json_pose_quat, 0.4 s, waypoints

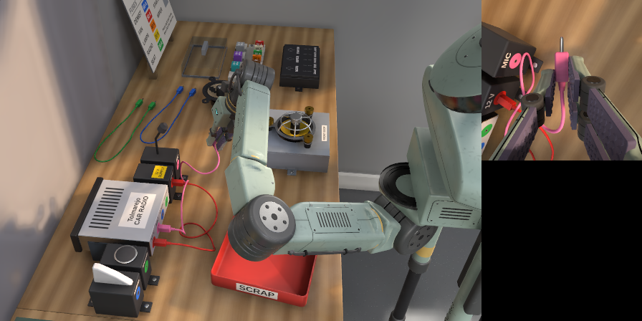R 660 -227 124, 41 -20 -89, -85 -44 -29, 12. Base. Camera 482 786 960, 8 -74 -66, -99 -11 0
{"arm": {"position": [0.660, -0.227, 0.124], "rotation": [0.028, -0.815, 0.530, -0.232], "gripper": 0.012}, "base": [0.000, 0.000, 0.000]}

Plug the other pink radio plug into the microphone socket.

{"arm": {"position": [0.679, -0.214, 0.111], "rotation": [-0.003, -0.947, 0.256, -0.192], "gripper": 0.000}}
